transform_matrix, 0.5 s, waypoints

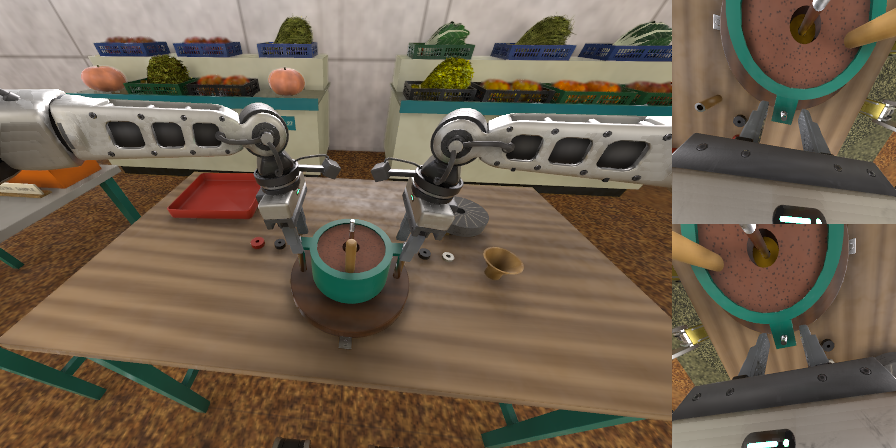R 430 -109 124, 0 14 -99, 100 -3 0, 43. L 436 96 125, 0 -14 -99, -100 2 0, 43. Base. Head 3 41. Camera 124 5 438, 75 5 -66, 6 -100 0
right matrix: 0.028 1.000 0.001 0.430 0.990 -0.028 0.139 -0.109 0.139 -0.003 -0.990 0.124; gripper: 0.043
left matrix: -0.023 -1.000 -0.004 0.436 -0.990 0.024 -0.141 0.096 0.141 0.001 -0.990 0.125; gripper: 0.043
base: 0.000 0.000 0.000
head: 0.061 0.719

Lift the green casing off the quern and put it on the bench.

right matrix: 0.026 1.000 0.002 0.429 0.990 -0.026 0.139 -0.109 0.139 -0.001 -0.990 0.111
left matrix: -0.024 -1.000 -0.003 0.436 -0.990 0.024 -0.141 0.096 0.141 0.000 -0.990 0.111
